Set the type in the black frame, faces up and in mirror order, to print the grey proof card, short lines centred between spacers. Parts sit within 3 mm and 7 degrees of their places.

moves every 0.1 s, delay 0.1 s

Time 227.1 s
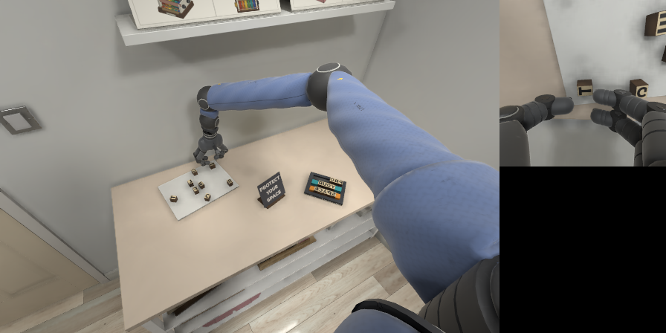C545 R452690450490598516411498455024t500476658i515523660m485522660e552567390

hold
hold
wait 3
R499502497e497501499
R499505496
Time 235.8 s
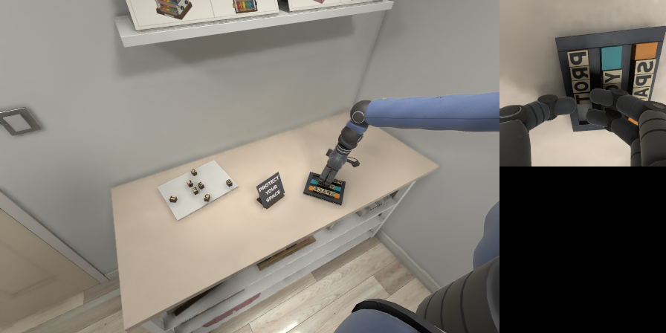C545 R587695426487599506446498416016t500479659i515519661m485516659e655558344

hold
R500499499
hold
R500499498
R500499498
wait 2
Ri500495498m500499500
Rt500502499i500498499
Rt500499500i500501500m500501500
Rt500498500i500502500m500503500
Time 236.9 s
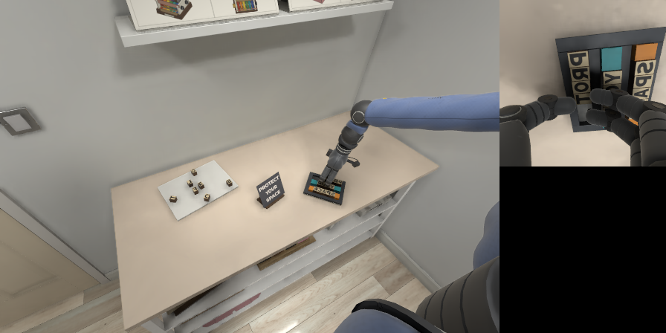C545 R587695426487599506446498416015t500479659i515519661m485515659e656558344

Rt500496500i500504500m500504500
Rm500504500
Ri500504501
Ri500504501
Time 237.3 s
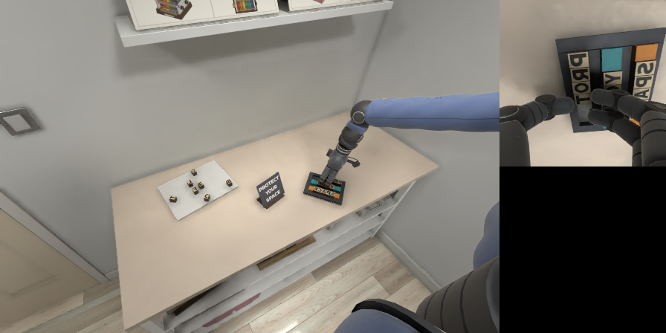C545 R587695426487599506446498416022t500476659i515521660m485519659e656558344

hold
R499497499i500504501
R499494499
R499490499i500503502
R499485499i500500501
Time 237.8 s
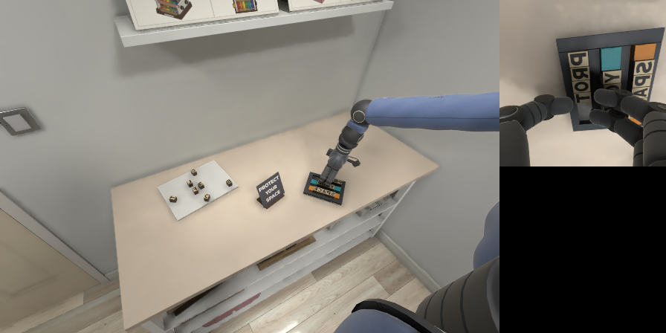C545 R587694426487599506446498416025t500475659i515525661m485520659e656558344

R495473498500502499500i500498500m500501501
R489460498500504500500t500501500i500498499m500502501
R477457498500508500500i500498499e498487503
R466464496500513500500i500499499e492488510
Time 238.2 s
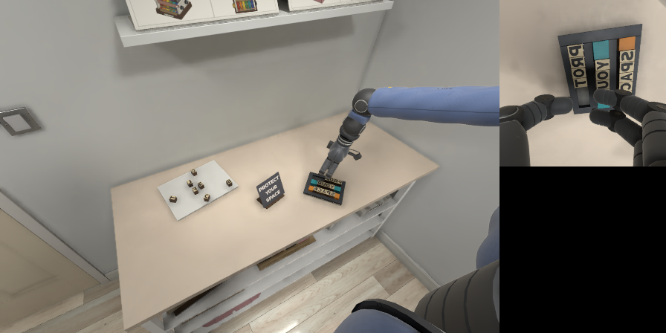C545 R584682426488599507443498418025t500476659i515524661m485521659e657555342

R453468496500518500500i500499499
R446470496500521501500
R443472496500522501500
R444474495500522500500e472491527
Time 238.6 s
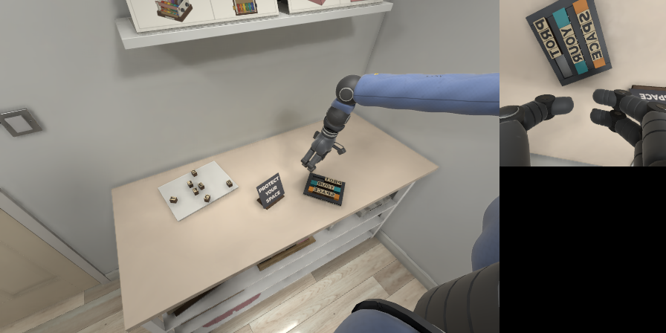C545 R564670425489599510423498436024t500476659i515523660m485522659e653552347

R443478495500522501500e468490529
R443483495500523501500
R442487495500523501500
R443490495501523500500
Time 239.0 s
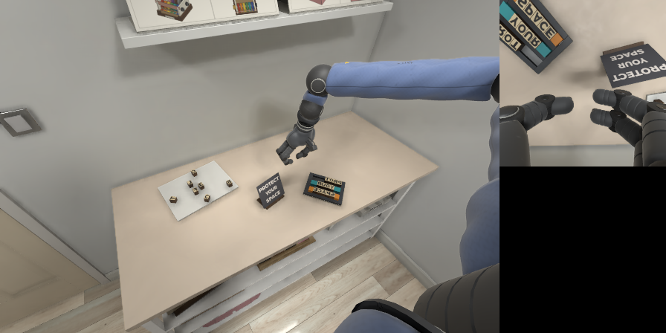C545 R541662423493599513406498465024t500476659i515523660m485522659e640548359

R443492495501522500500e454497531
R443496494500522500500e449497531
R443501495500523501500e443489530
R443506495501523501500e440489528
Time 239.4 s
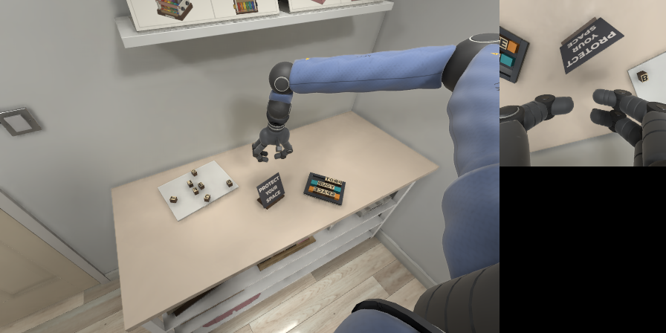C545 R517660422498599516400498497024t500476659i515523660m485522659e620546372

R443512496501522500500
R443519495501522500500
R443523495501523500500
R443523495501523500500e436520517
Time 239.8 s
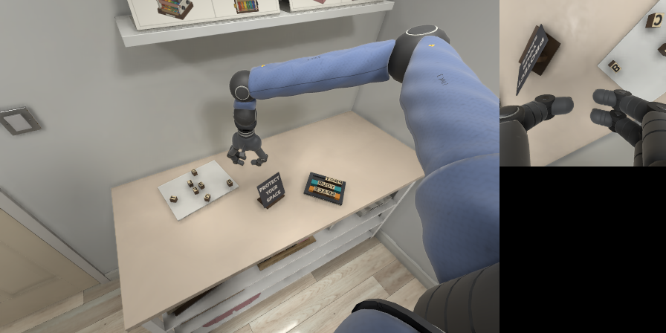C545 R494666420503599516405498531024t500476659i515523660m485522659e594546384

R444522495501522500500e435519514
R444521495502522500500e434520510
R443520495502522500500e433522506
R444520495501522500500e435521502
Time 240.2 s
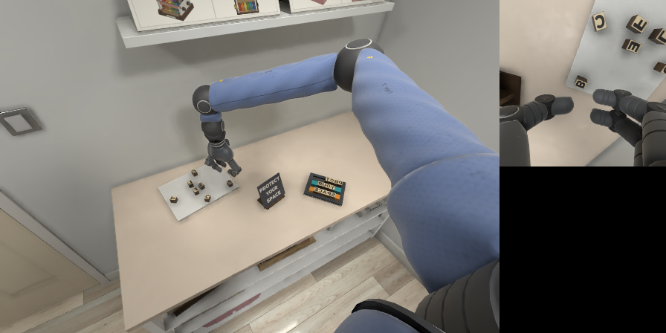C545 R470676419510598515420498560024t500476659i515523660m485522659e566553390

R449517496501520500500e436510499
R456518495501518500500e442499496
R467516497502513500500e453495495
R477513498502509501500e468500496
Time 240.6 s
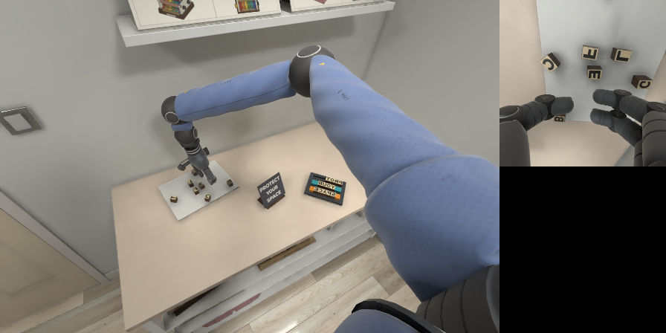C545 R451685417514598512440498580024t500476659i515523660m485522659e539557390

R488512499501505501500e483506497
R494510499
R498506499500501500500
hold
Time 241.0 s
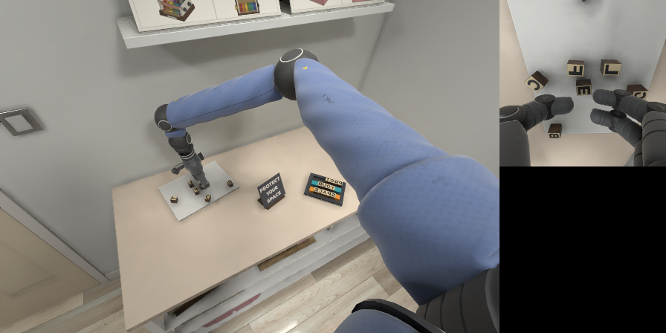C545 R446691417515598512446498584024t500476659i515523660m485522659e529559389

hold
hold
R499502499
R499505499
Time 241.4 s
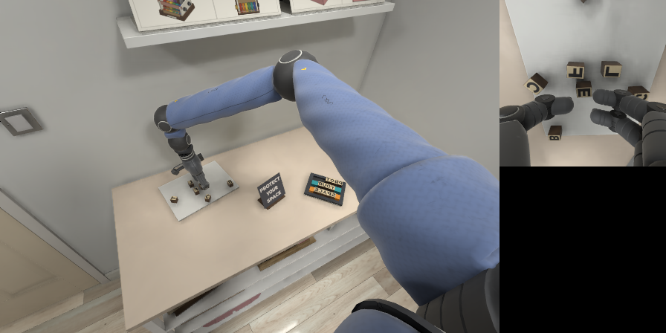C545 R446691417515598512446498584024t500476659i515523660m485522659e529559389

R500507499
R500507499
R499506499
R499503499
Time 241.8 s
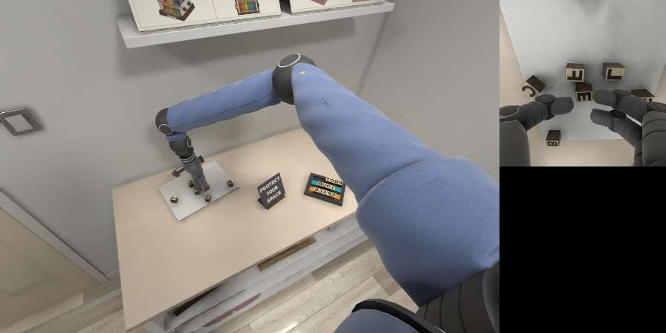C545 R446695417515598512446498584024t500476659i515523660m485522659e528561388

hold
R500499499
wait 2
Rt500505500i500495500m500496501
R499499498
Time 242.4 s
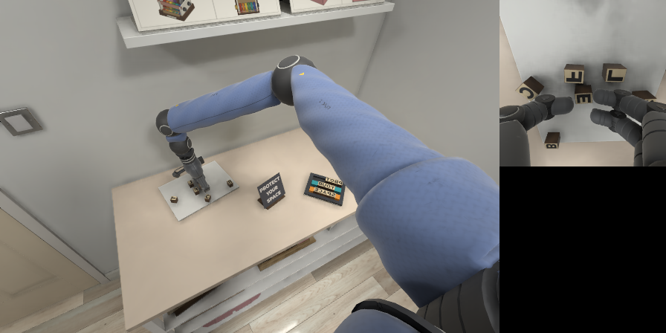C545 R446696417515598512446498584024t500476659i515523660m485522659e528562388

Rt500505500i500495500m500495500
Rt500499500i500499500m500499500
Rt500500498i500498499m500499499
R500499499t500502497i500497498m500498499
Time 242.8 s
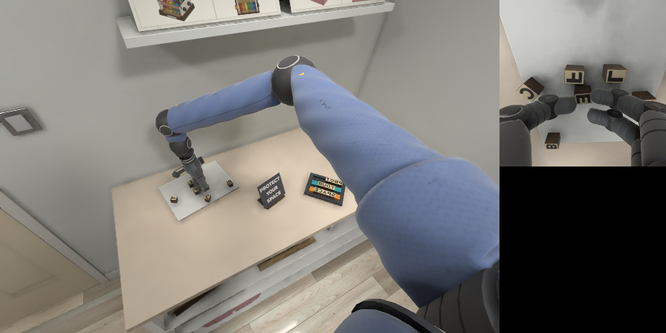C545 R445696417515598512446498584017t500480660i515520661m485517660e528562388

R500498499t500503498
R500496499i500496498m500498499
R499492499t500504499
R499488499
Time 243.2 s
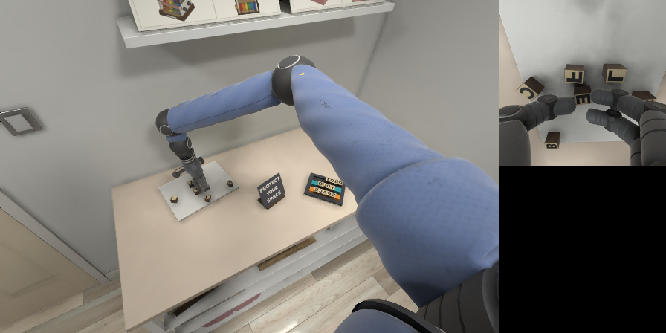C545 R446695417515598512446498584016t500479658i515519660m485516659e528562388

R500484499m500499500
R500481499i500495498
R503478499500498500500
R507474499500496500500
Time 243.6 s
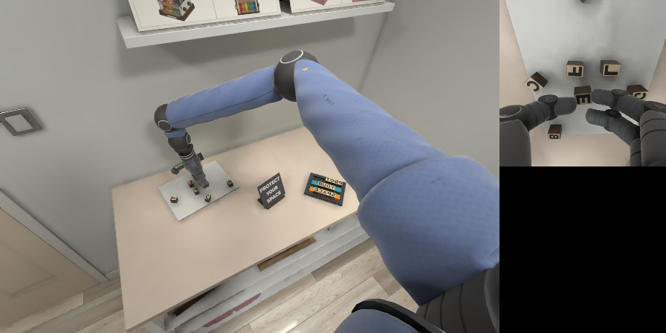C545 R446690417515598512446497584015t500480659i515520660m485515659e529559389

R517474500500493500500
R528478500500489500500
R540482502500484501500e540467502
R549483502499480501500e551468501
